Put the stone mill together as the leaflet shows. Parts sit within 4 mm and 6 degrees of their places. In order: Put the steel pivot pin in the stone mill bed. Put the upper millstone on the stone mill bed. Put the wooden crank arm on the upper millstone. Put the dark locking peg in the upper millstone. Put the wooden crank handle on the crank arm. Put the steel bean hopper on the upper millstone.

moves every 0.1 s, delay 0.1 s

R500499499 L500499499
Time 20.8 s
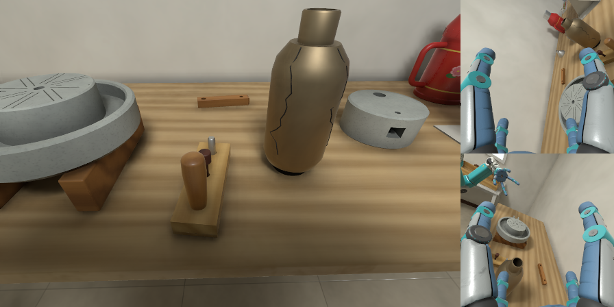C538 R553457314402512519521526594126t500427623i572500623m500572623r428500623e616508261 L415475290578511562556530423126t500573623i573500623m500427623r427500623e375528214 E505537

E491497
E467489
E433477
E400466
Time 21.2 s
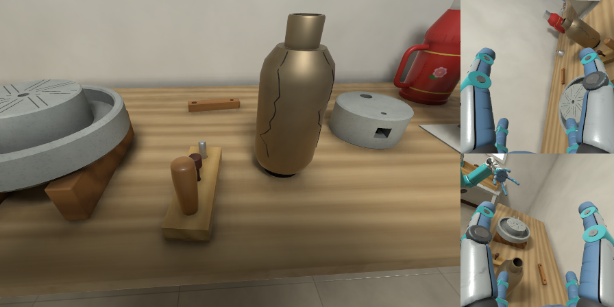C536 R547458317401512512515526595126t500427623i572500623m500572623r428500623e614508268 L411476284574511567562530427126t500573623i573500623m500427623r427500623e376529205 E501536

E377458
E369455
E377458
E400466
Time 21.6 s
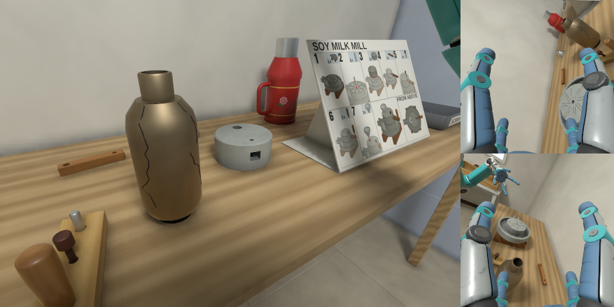C527 R498462328408512463467526591126t500427623i572500623m500572623r428500623e580512318 L395479233532511594589530466126t500573623i573500623m500427623r427500623e403533148 E472526

E435478
hold
hold
hold
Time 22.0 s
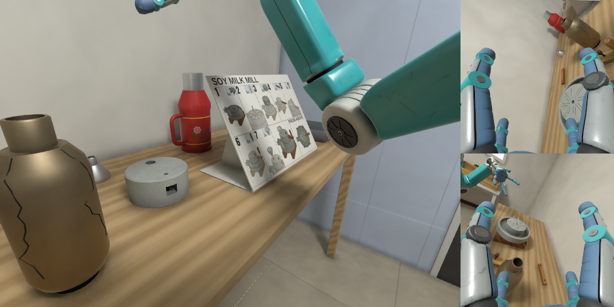C521 R470464324422512438443526578126t500427623i572500623m500572623r428500623e551514337 L397482203504511599595530493126t500573623i573500623m500427623r427500623e429535124 E455520

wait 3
E501500
E512501
E535504
E566507
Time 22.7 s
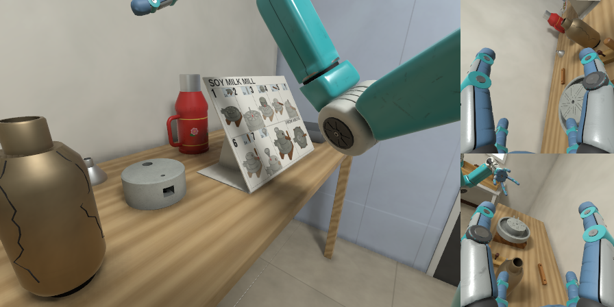C521 R470464324422512439443526578126t500427623i572500623m500572623r428500623e552514336 L397482204505511599595530492126t500573623i573500623m500427623r427500623e429535124 E456520

E599511
E626514
E645516
E652516
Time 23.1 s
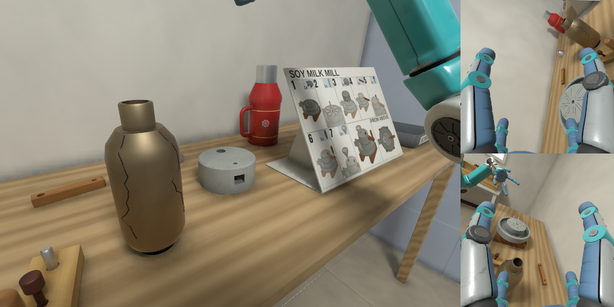C523 R506463328405512470474526593126t500427623i572500623m500572623r428500623e587514311 L396481241539511591586530459126t500573623i573500623m500427623r427500623e397534155 E476522

E648516
E634515
E609512
E577508
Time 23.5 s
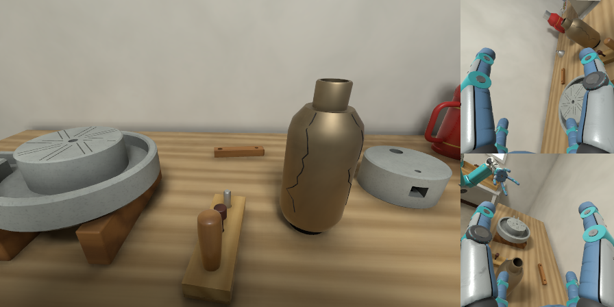C527 R564462304406512532534526590126t500427623i572500623m500572623r428500623e619512242 L424479299586511550545530416126t500573623i573500623m500427623r427500623e374532229 E513526

hold
hold
hold
hold
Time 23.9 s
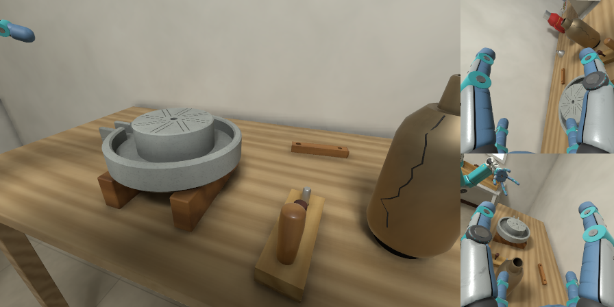C529 R582461284417512555556526579126t500427623i572500623m500572623r428500623e619511211 L445479316596511526522530407126t500573623i573500623m500427623r427500623e379532262 E528528

hold
hold
hold
L500499509502500504500t500493500i493500500m500507500r507500500
L502500520504501508500t500488500i488500500m500512500r512500500
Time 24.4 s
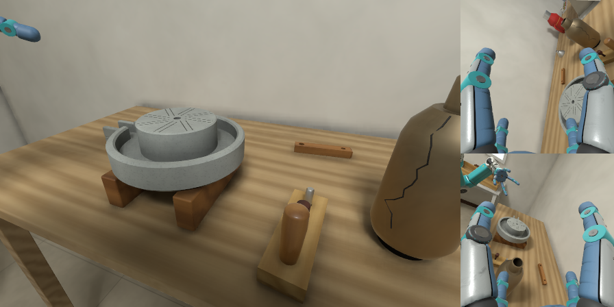C529 R582461284418512556557526578126t500427623i572500623m500572623r428500623e619511210 L445479317596511526521531407126t500573623i573500623m500427623r427500623e379532262 E528528

L505502529505502511500t500489500i488500500m500512500r512500500
L510504534506502513500t500491500i489500500m500511500r511500500
L518503537507503515500t500494500i489500500m500511500r511500500
L526502536507503517500t500495500i489500500m500511500r511500500
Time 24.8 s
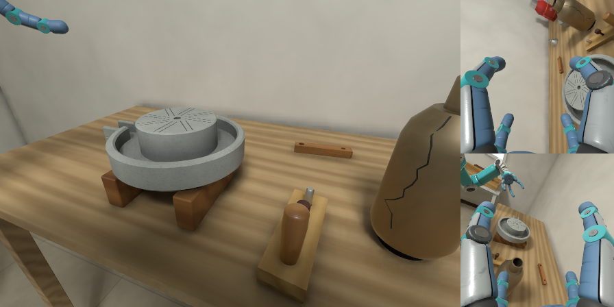C529 R582461284418512556557526578126t500427623i572500623m500572623r428500623e619511210 L449480330594525525513541410104t500559624i558500623m500442623r442500623e376525275 E528528

L535501529507504517500t500495500i489500500m500511500r511500500
L541499521507505517500t500494500i489500500m500511500r511500500
L545498512507506516500t500492500i489500500m500511500r511500500
L547498505506506516500t500492500i488500500m500512500r512500500
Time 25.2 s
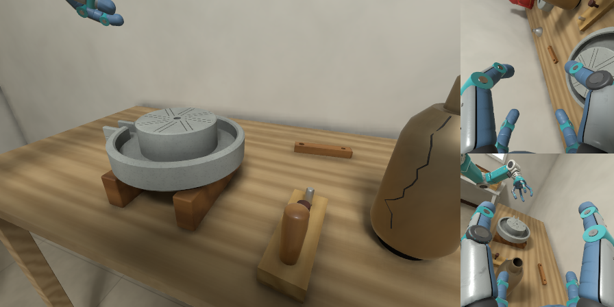C529 R582461284418512556557526578126t500427623i572500623m500572623r428500623e619511210 L464481342586546522495552415084t500552624i545500624m500455624r455500624e377510295 E528528

L549499499506506517500t500491500i488500500m500512500r512500500
L549501494506507517500t500492500i488500500m500512500r512500500
L548503489506508516500t500489500i487500500m500513500r513500500
L547505486505509516500t500488500i487500500m500513500r513500500
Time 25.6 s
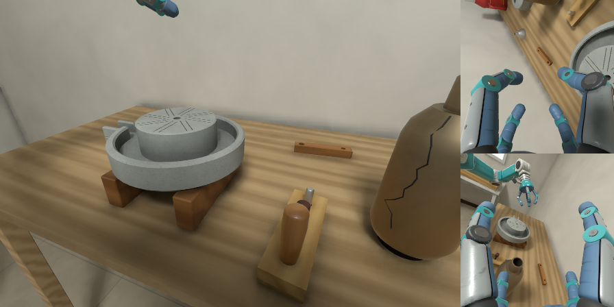C529 R582461284418512556557526578126t500427623i572500623m500572623r428500623e619511210 L485482341574564520474555421060t500542624i532500624m500468624r468500624e387493313 E528528

L546508484505509516500t500487499i494500499m500506499r506500499
L545512482504509515500t500487499i494500499m500506499r506500499
L543516481504510515500i498500499m500502499r502500499
L539519481503510515500t500495498i488500496m500512496r512500496
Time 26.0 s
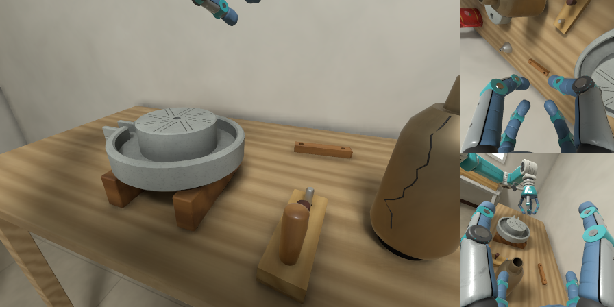C529 R582461284418512556557526578126t500427623i572500623m500572623r428500623e619511210 L504487335560578516451551429035t500526623i522500623m500478623r478500623e408485327 E528528

L536524481503511516500t500498500i498500500m500502500r502500500e553499509
L534528481502511516500t500497499i495500498m500505498r505500498
L530532482502511515500t500488495i487500493m500513493r513500493
L526536484501511514500t500499501i502500501m500498501r498500501
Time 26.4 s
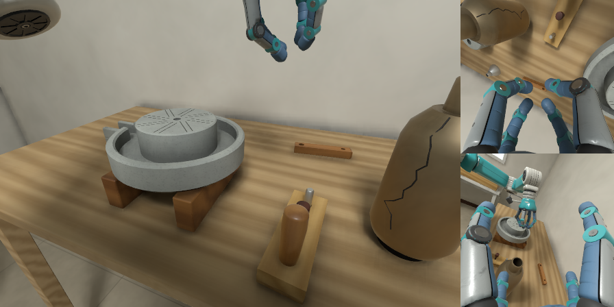C529 R582461284418512556557526578126t500427623i572500623m500572623r428500623e619512210 L519500327542590511430540440025t500522622i516500621m500484621r484500621e431484331 E528528

L521540486500511514500t500496499i494500498m500506498r506500498
L518543488500512514500t500504504i509500505m500491505r491500505
L514544490500512514500t500502502i507500503m500493503r493500503
L510545492499512514500
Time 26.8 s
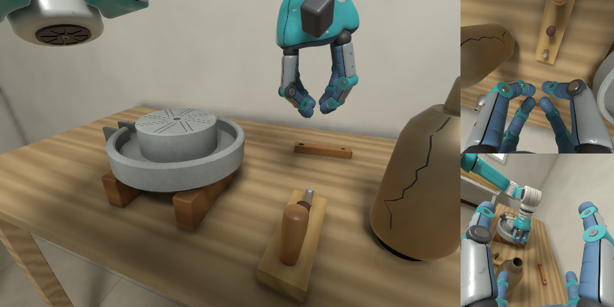C529 R582461284418512556557526578126t500427623i572500623m500572623r428500623e619512210 L528518322523597506414523454019t500518622i514500621m500486621r486500621e446487329 E528528

L506542495498511513500e522515491
L504538497498510511500
L502531497498508509500
L501522498499506507500
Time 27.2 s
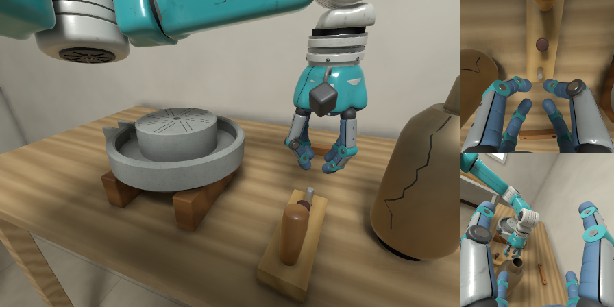C529 R582461284418512556557526578126t500427623i572500623m500572623r428500623e619511210 L530536320505600501405505468026t500520623i520500623m500480623r480500623e456492325 E528528

L500512499
hold
hold
L500498499
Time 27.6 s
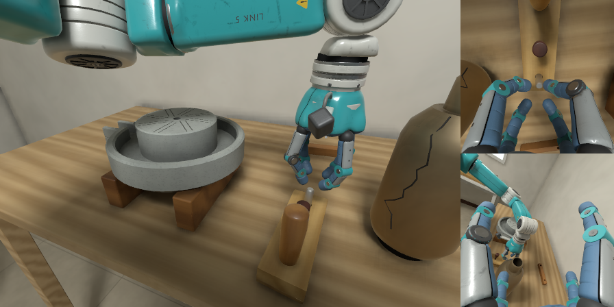C529 R582461284418512556557526578126t500427623i572500623m500572623r428500623e619511210 L530541320500600500404500471026t500520623i520500623m500480623r480500623e459493324 E528528

hold
hold
L500497499
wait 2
L499498499
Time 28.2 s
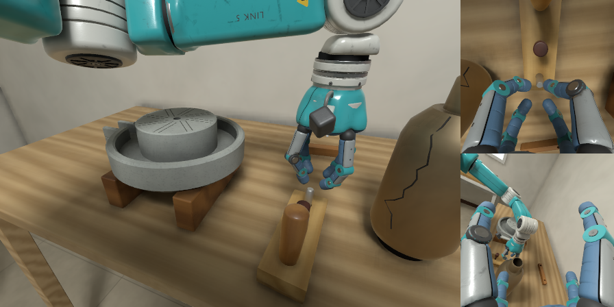C529 R582461284418512556557526578126t500427623i572500623m500572623r428500623e619511210 L531541320500600500404500471026t500520623i520500623m500480623r480500623e459493324 E528528

hold
hold
L498510500
L497520501
L498522500
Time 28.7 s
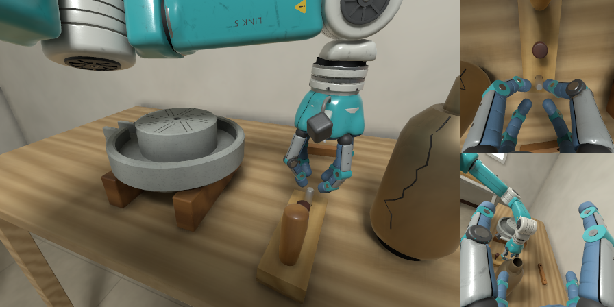C529 R582461284418512556557526578126t500427623i572500623m500572623r428500623e619511210 L530544320500600500404500471026t500520623i520500623m500480623r480500623e458494324 E528528

L500516499
L500508499
hold
hold
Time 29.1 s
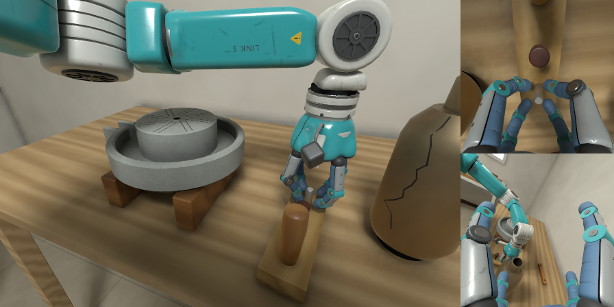C529 R582461284418512556557526578126t500427623i572500623m500572623r428500623e619511210 L530550320500600500404500471026t500520623i520500623m500480623r480500623e458497323 E528528

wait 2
Lt500495500i496500500m500504500r504500500
Li495500500m500505500r505500500
Lt500494500
Lt500494500i495500500m500505500r505500500
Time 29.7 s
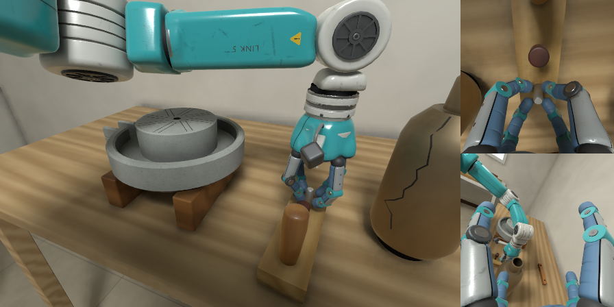C529 R582461284418512556557526578126t500427623i572500623m500572623r428500623e619511210 L530550320500600500404500471019t500516623i517500623m500483623r483500623e458497323 E528528

Lt500495500i495500500m500505500r505500500
Lt500494500i495500500m500505500r505500500
Lt500494500i495500500m500505500r505500500
Lt500500499i495500500m500501500
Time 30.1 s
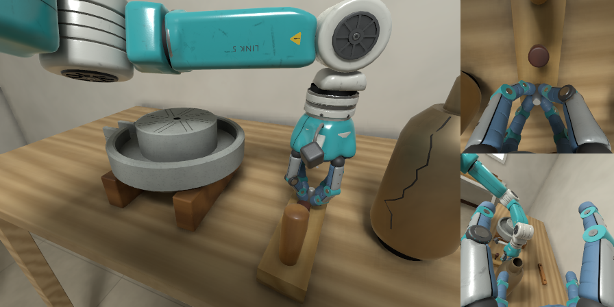C529 R582461284418512556557526578126t500427623i572500623m500572623r428500623e619511210 L530550320500600500404500471010t500510624i512500623m500488624r488500624e458497323 E528528

Lt500496498i497500498m500504498r504500498
Lt500492495i491500494m500511494r510500494
Lt500487494i486500491m500516491r516500491
Lt500487493i484500490m500518489r517500490
hold
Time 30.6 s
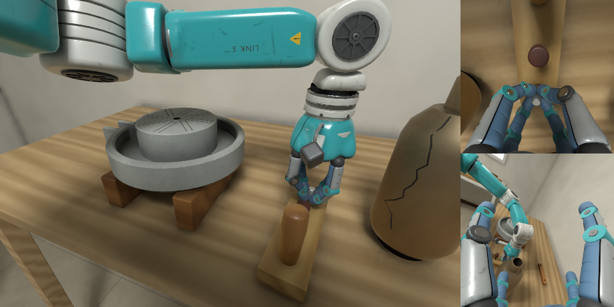C529 R582461284418512556557526578126t500427623i572500623m500572623r428500623e619511210 L530550320500600500404500471007t500509623i510500623m500488623r489500623e458497323 E528528

Li485500491
hold
hold
L499492499
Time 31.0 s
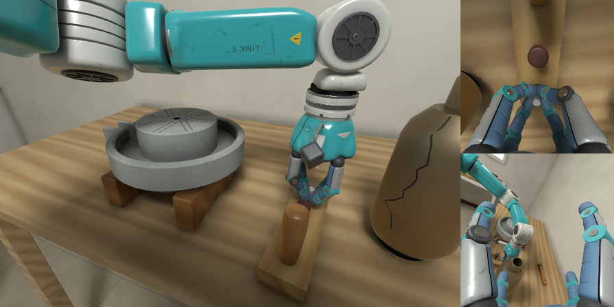C529 R582461284418512556557526578126t500427623i572500623m500572623r428500623e619511210 L530550320500600500404500471007t500509623i510500622m500489623r490500623e458497323 E528528

L499485500
L500481500
L500480500
L498475503500499500500e499492503
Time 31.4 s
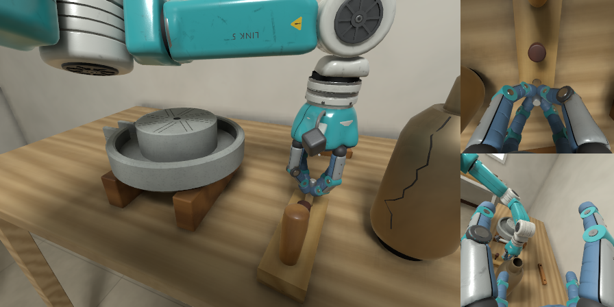C529 R582461284418512556557526578126t500427623i572500623m500572623r428500623e619511210 L530545320500600500404500471007t500509623i510500622m500489623r490500623e458495324 E528528

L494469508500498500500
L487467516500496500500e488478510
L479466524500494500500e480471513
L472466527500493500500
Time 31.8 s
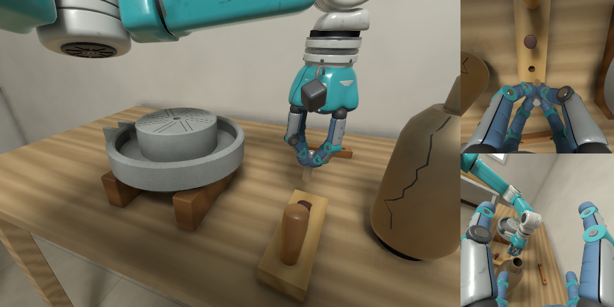C529 R582461284418512556557526578126t500427623i572500623m500572623r428500623e619511210 L527533324500600500405500468007t500509623i510500622m500489623r490500623e456489326 E528528

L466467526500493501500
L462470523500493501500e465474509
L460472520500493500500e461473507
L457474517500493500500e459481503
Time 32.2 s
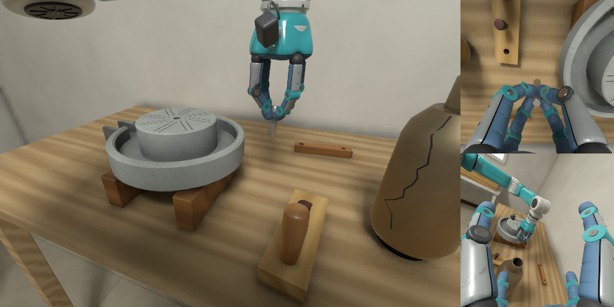C529 R582461284418512556557526578126t500427623i572500623m500572623r428500623e619511210 L514519335500600500409500459007t500509623i510500622m500489623r490500623e443477331 E528528

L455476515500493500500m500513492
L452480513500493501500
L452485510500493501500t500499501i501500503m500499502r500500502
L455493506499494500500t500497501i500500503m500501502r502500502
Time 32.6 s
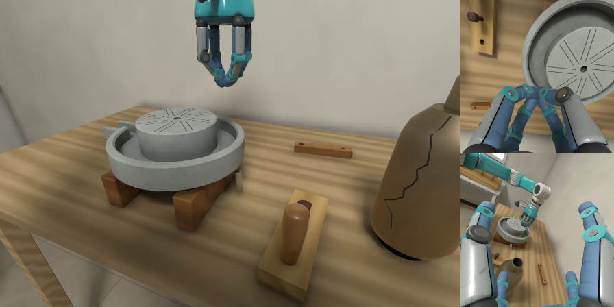C529 R582461284418512556557526578126t500427623i572500623m500572623r428500623e619511210 L494510342500600501414501449000t500506622i506500621m500493621r493500621e424471332 E528528

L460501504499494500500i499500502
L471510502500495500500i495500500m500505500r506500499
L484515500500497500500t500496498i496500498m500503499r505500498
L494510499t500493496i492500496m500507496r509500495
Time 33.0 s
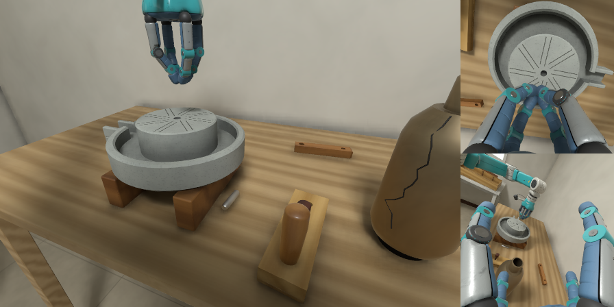C529 R582461284418512556557526578126t500427623i572500623m500572623r428500623e619511210 L478510344501600500419501442002t500507625i508500624m500492624r492500625e409470328 E528528

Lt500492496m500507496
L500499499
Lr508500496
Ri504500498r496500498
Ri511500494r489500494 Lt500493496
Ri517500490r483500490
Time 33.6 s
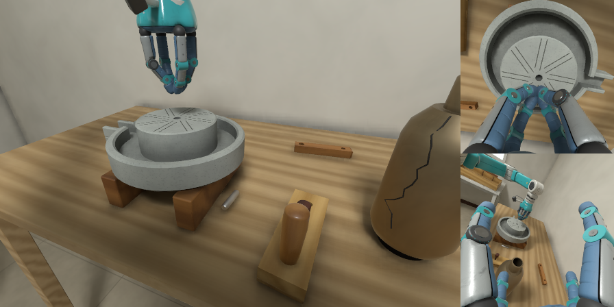C529 R582461284418512556557526578126t500427623i573500623m500572623r427500623e619511210 L476513344500600500419500441000t500506625i507500624m500493624r493500624e407471328 E528528

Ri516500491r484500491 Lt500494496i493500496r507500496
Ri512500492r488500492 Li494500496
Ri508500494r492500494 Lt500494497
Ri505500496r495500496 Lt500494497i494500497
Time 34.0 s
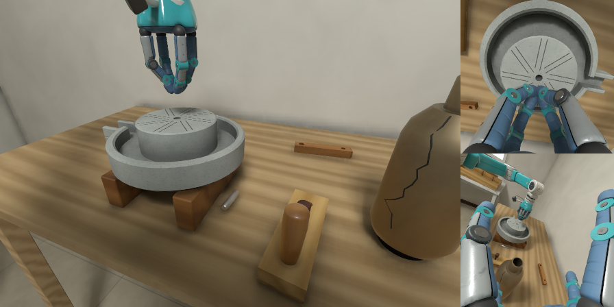C529 R582461284418512556557526578126t500427623i591500613m500572623r409500613e619511210 L476513344500600500419500441000t500506624i507500624m500493624r493500624e407471328 E528528

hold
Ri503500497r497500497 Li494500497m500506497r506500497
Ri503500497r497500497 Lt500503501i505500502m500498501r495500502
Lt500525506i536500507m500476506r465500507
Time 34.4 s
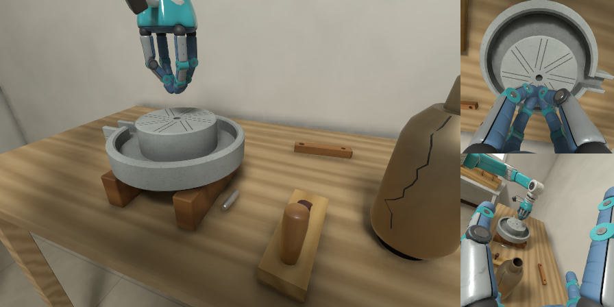C529 R582461284418512556557526578126t500427623i594500610m500572623r406500610e619511210 L476513344500600500419500441000t500506624i507500624m500493624r493500624e407471328 E528528

Ri502500498r498500498 Lt500549505i567500499m500458506r433500499
Lt500556499i576500487m500444500r424500486
Li559500479m500457496r444500481
Ri502500498r498500498 Lt500524493i530500484m500471493r470500483
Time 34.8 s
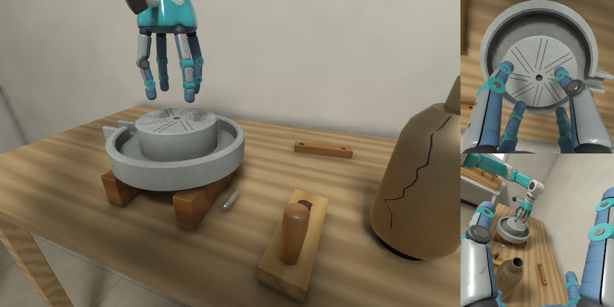C529 R582461284418512556557526578126t500427623i593500612m500572623r407500612e619511210 L476513344500600500419500441078t500549630i562500628m500458630r437500628e407471328 E528528

Lt500513496i512500491m500484495r486500490
Ri502500498r498500498 Lt500507497i505500495
Ri504500496r496500496 Lt500498499i505500496m500500498r492500493
L503498497502497499500t500494499m500504499r494500495
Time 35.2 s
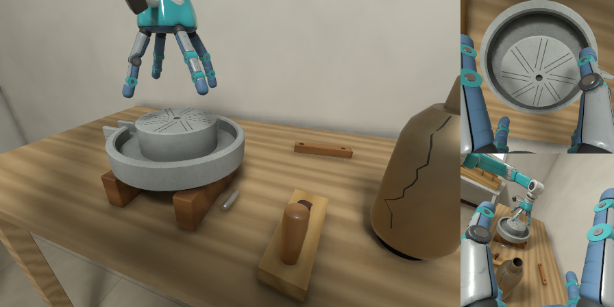C529 R582461284418512556557526578126t500427623i592500613m500572623r408500613e619511210 L476513344500600500419500441126t500574624i592500612m500428624r410500614e407471328 E528528

L508497494503493499500t500495500
L514496491505490498500t500495500m500504500
L518497489506487497500t500496500m500505500
L520498487506485496500t500496500m500505500
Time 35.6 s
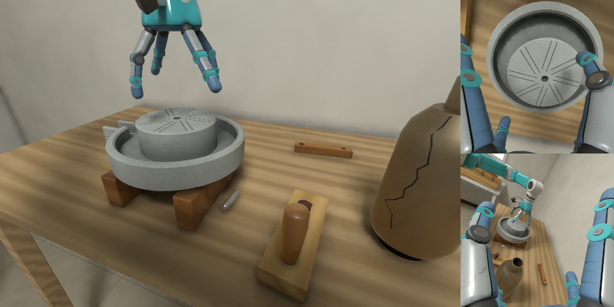C529 R582461284418512556557526578126t500427623i592500612m500572623r408500612e619511210 L480513343502600504425504434121t500568623i596500609m500433623r405500609e409471328 E528528

L523498486506484496500t500497500m500504500
L525499485507484495500t500497500m500504500
L525500485507484494500m500504500
L525501485506483494500t500497500m500504500
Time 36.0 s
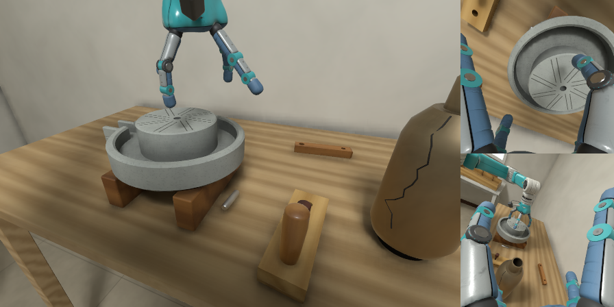C529 R582461284418512556557526578126t500427623i592500612m500572623r408500612e619511210 L490513337506599514442515420111t500563623i596500609m500439623r404500609e415472330 E528528

L525502485506483494500t500497500m500504500
L525503485506484493500t500497500m500504500
L524504485506484492500t500497500m500505500
L523506485506484492500t500497500m500505500
